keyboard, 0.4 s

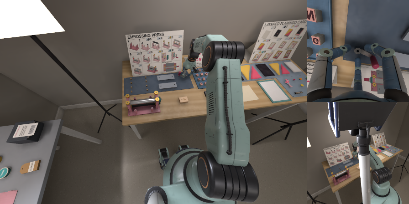R 268 667 619, 0 100 -1, -99 0 16, 38, tips 0 -27 146, 23 13 147, -23 14 146. Base. Camera 694, 0 88 48, 100 0 0

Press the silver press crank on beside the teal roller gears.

> a1 f9
